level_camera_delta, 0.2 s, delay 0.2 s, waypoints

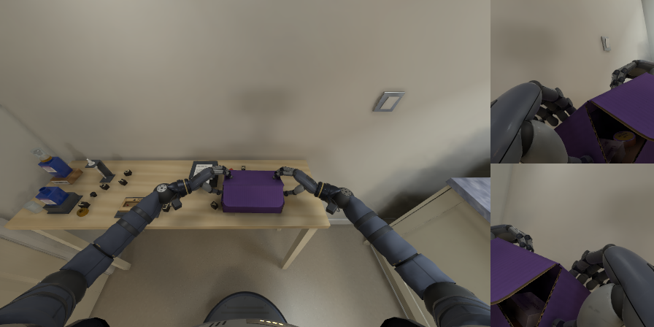R 135 527 392, -79 59 16, -39 -69 61, 54, tips 15 13 124, 21 82 125, 4 82 125, -13 82 122, -27 84 109. L -78 526 397, 79 61 12, -43 67 -60, 55, tips 15 -12 125, 21 -81 126, 4 -82 125, -12 -82 121, -28 -84 109. Base. Head 0 46. Camera 648, 0 72 70, 100 0 0

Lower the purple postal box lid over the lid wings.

R530480510500500500533t501480499i500514501m500513500r500513500l500509499 L460470510498500500497t501499499i501502499m500500500l500500500 B500500499 E501500
